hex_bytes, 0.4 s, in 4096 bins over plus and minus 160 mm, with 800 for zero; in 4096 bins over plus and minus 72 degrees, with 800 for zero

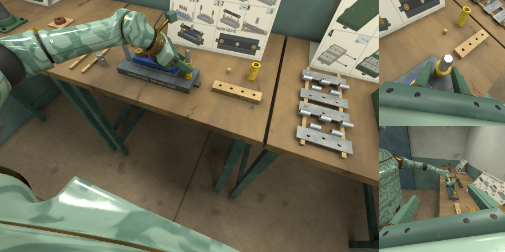R 382 100 177, -91 9 40, 35 -30 89, 110. L -10 396 508, 67 71 21, 31 0 -95, 43. Base. Camera 1330, 0 84 55, 100 0 0

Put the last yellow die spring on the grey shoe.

8008008008008008000009E98166878068087F79BF800800800
